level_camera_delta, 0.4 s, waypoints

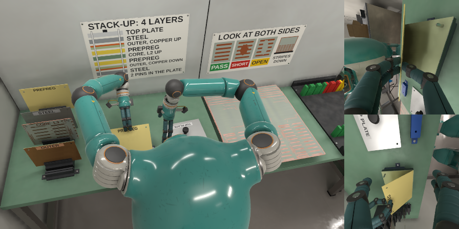R -11 930 741, -18 98 -3, 21 1 -98, 126, tips 0 -75 146, 12 74 147, -12 74 147. L -176 976 770, 18 58 -80, -13 82 56, 0, tips 0 6 145, 12 -7 147, -12 -7 147. Base. Camera 1115, 2 75 66, 100 -3 0

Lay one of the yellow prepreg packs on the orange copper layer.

R500500500i500500500m500500500 L495549526500500500500t500490494i500510495m500510495
